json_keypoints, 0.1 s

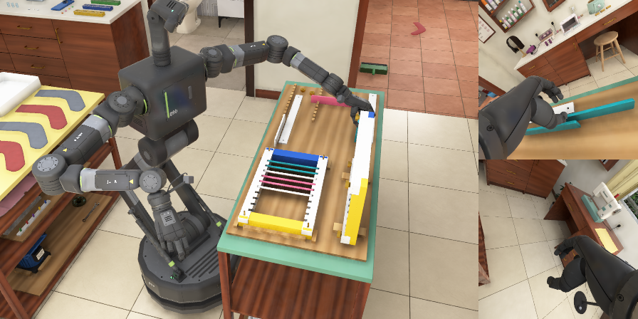R 455 -389 140, 0 0 -100, 93 -37 0, 50, tips 15 14 124, 24 79 126, 6 80 126, -10 40 66, -21 39 59. L 544 589 107, 24 2 -97, -77 -61 -20, 27, tips 15 -26 124, 24 -68 125, 6 -68 125, -10 -40 66, -22 -39 60. Base. Camera 1181 -907 1171, -52 58 -63, 76 65 -3
{"right": {"points": [454.3, -389.5, 260.4, 421.9, -376.2, 140.4, 487.1, -402.6, 140.5], "thumb": [15.1, 14.3, 124.5], "index": [24.1, 79.3, 125.9], "middle": [6.5, 80.0, 125.8], "ring": [-10.1, 40.2, 66.0], "little": [-21.1, 39.4, 59.3]}, "left": {"points": [515.9, 586.4, 223.9, 526.1, 574.7, 102.6, 562.6, 603.5, 112.2], "thumb": [15.3, -25.9, 124.3], "index": [23.8, -68.4, 125.0], "middle": [6.4, -68.2, 125.0], "ring": [-10.2, -39.9, 65.9], "little": [-21.6, -38.7, 59.9]}, "base": [0.0, 0.0, 0.000]}

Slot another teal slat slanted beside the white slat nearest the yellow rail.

{"right": {"points": [454.3, -389.3, 260.6, 421.9, -376.0, 140.6, 486.9, -402.3, 140.6], "thumb": [14.9, 14.1, 124.5], "index": [24.2, 79.2, 125.9], "middle": [6.4, 80.2, 125.8], "ring": [-10.2, 40.2, 65.8], "little": [-20.8, 39.4, 59.3]}, "left": {"points": [504.0, 623.2, 232.4, 502.3, 612.1, 111.1, 538.1, 634.1, 115.9], "thumb": [15.7, -32.4, 122.8], "index": [23.3, -65.3, 124.5], "middle": [6.4, -65.2, 124.0], "ring": [-10.2, -40.4, 64.9], "little": [-21.0, -39.2, 58.9]}, "base": [0.0, -0.1, 0.000]}
